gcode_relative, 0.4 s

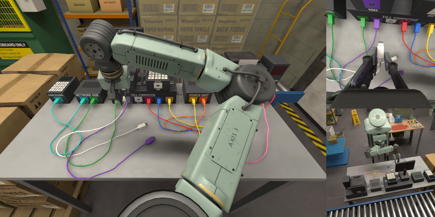R 645 153 142, 28 3 -96, 8 -100 0, 16. Base. Head 0 45. Camera 237 0 496, 71 0 -71, 0 -100 0

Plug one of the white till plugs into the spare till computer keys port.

G91 G1 X36.2 Y-22.8 Z-66.6 A0.0 B0.8 C-3.8 S0.2
